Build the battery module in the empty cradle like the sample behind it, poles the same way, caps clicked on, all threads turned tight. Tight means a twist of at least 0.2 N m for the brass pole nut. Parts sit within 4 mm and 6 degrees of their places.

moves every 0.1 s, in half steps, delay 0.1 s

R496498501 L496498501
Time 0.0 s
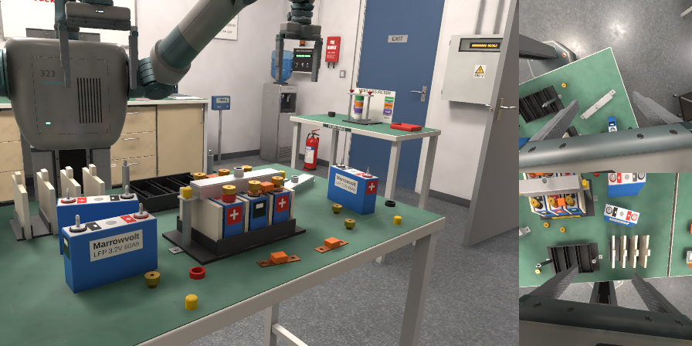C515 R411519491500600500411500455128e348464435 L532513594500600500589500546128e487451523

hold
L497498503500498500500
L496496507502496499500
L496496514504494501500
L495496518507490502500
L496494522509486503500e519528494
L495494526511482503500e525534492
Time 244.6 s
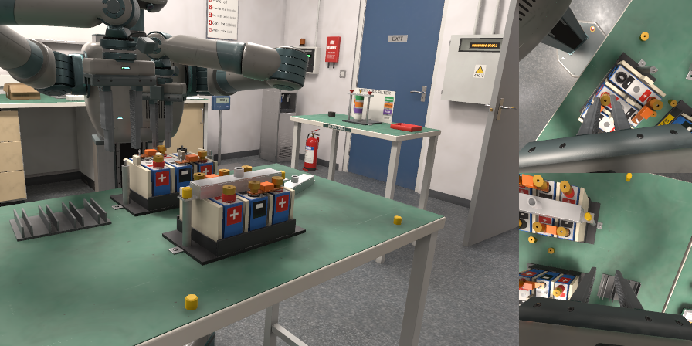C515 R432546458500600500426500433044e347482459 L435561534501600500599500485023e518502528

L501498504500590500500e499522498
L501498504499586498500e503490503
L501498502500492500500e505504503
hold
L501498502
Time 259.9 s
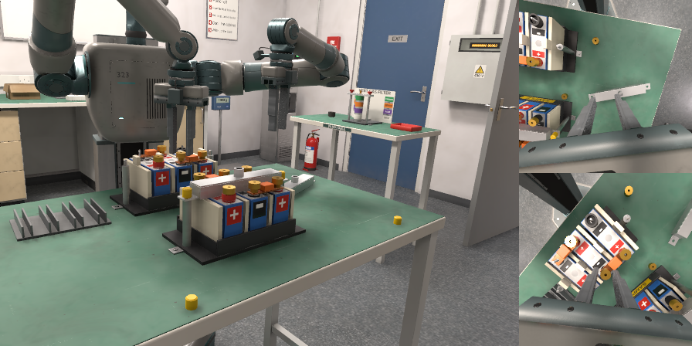C515 R452560513499600502599501485035e388439495 L516547546500600501554499584044e563502611

R498498501500346500500
R499498502499346498500
R498498501499348498500
R496500499499348498500
R498498499500348500500e494562454
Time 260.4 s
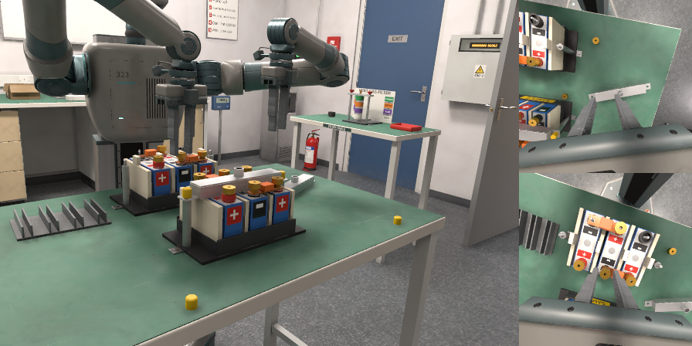C515 R452560513499600500557501582035e385452481 L516547546500600500554499584044e563502611

R498500501500346500500
R499498502500346500500e497556463
R499498502500346500500
R498498501500346500500e496554468
R498500499500346500500
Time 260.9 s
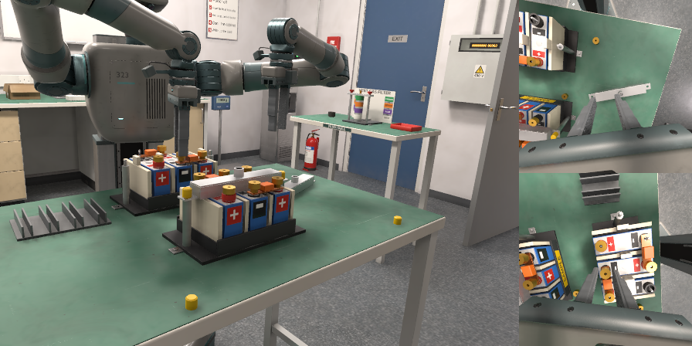C515 R452560513499600499452501588035e384464472 L516547546500600501554499584044e563502611

R498500501500346500500e495554470
R496500501500348500500
R496498501500348500500e497550476
R497498503500350500500
R499498502500350500500e501546483
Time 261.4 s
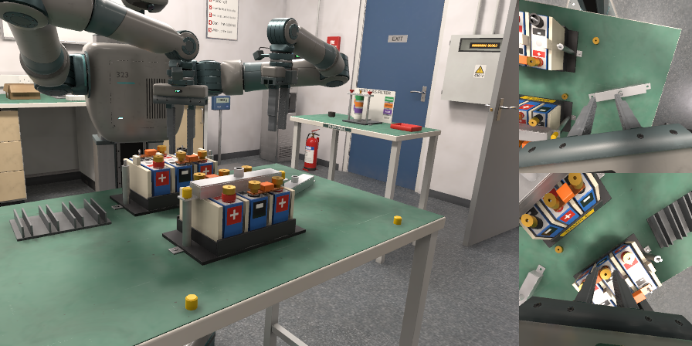C515 R452560512501600499400501496035e383475466 L516547546500600501554499584044e563502611

R499500502500352500500
R498500501500354500500e502542487
R496500501500354500500
R496498501500354500500
R496498501500354500500e505544488
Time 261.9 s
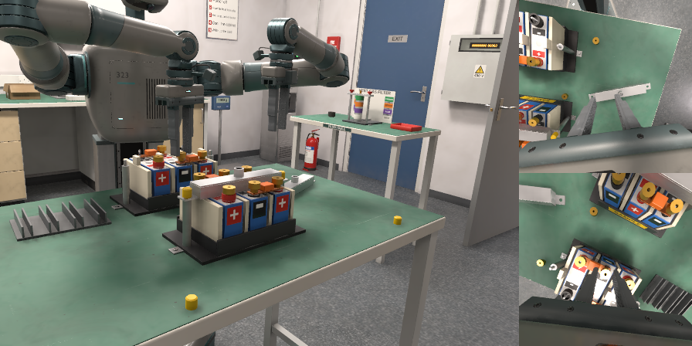C515 R452560513501600501455501411035e383484463 L516547546500600501554499584044e563502611

R498498501500354500500
R498498501500382500500
R498500501500428500500e503516497
hold
R496498501
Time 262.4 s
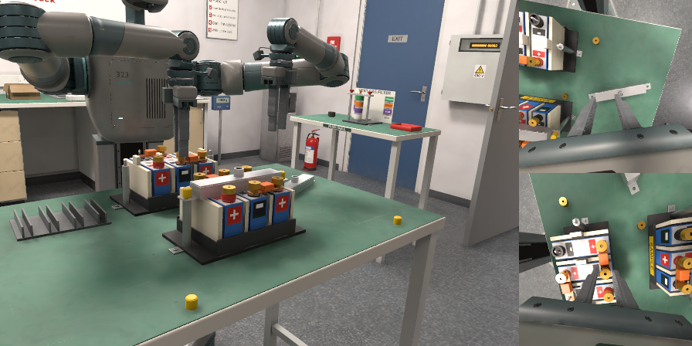C515 R452560513500600502544502410035e384492461 L516547546500600501554499584044e563502611

hold
R496498501499500498500
hold
hold
R499498502500546500465
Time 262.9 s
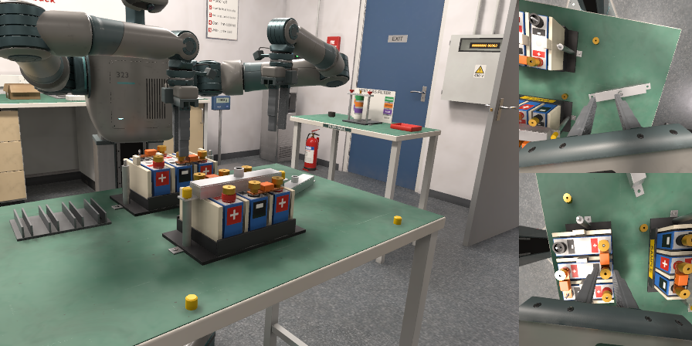C515 R452560513501600501547501412035e383491461 L516547546500600501554499584044e563502611

R499498502500594500500
R498498501500632500500e496466507
R498498501500644500500
R498498501500646500500
R498498501500646500500e500462513
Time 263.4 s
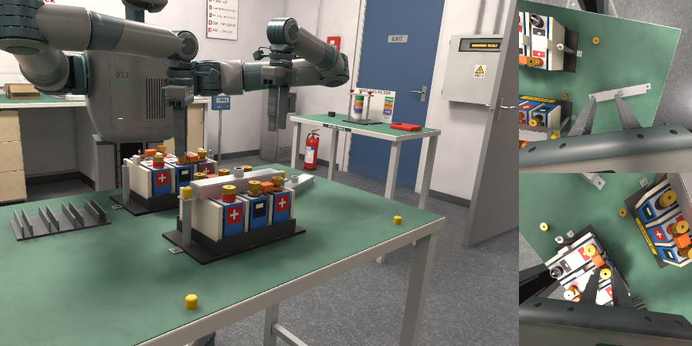C515 R452560513501600501487501401025e383487462 L515546546500600501554499584044e563502611

R498498501500646500500
R498498501500646500500
R498498501500648500500e501456516
R498498501500650500500
R498498499500652500500
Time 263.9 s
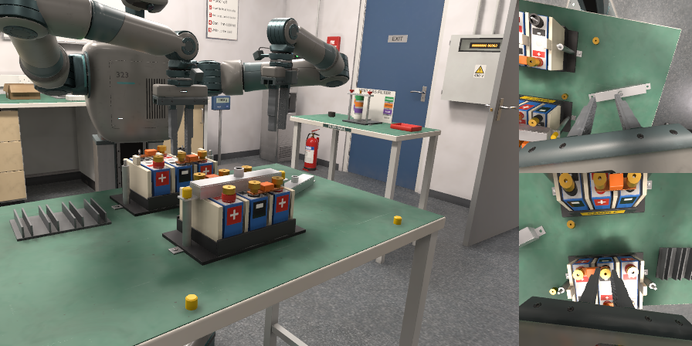C515 R452560513501600500407501462025e383479465 L515547546500600501554499584044e563502611

R498498499500654500500e505452524
R498498499500654500500
R498498499498654501500
R496498499498654501500e507448531
R496498499498654501500
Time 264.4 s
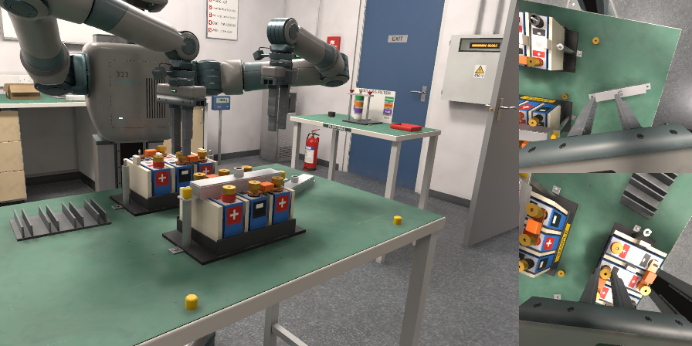C515 R452560513500600499425501566025e383468470 L515547546500600501554499584044e563502611

R496498501500654500500e508442539
R496498501500654500500
R496498501500654500500
R496498501500654500500e510444547
R496498501500654500500
